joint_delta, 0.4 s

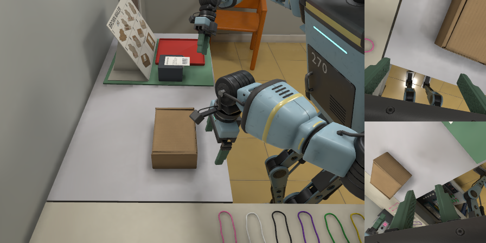R joints 85 85 -66 115 -69 61 -111, 436 -341 184, 24 54 -81, -64 -54 -55, 32. L joints 111 39 -92 103 86 -80 64, 513 153 160, 12 -10 -99, -1 -99 10, 108. Torso joints 454. Base. Camera 700 664 733, -13 -73 -67, -98 17 1

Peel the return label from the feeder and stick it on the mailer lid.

R438611455464739339371500 B500500500
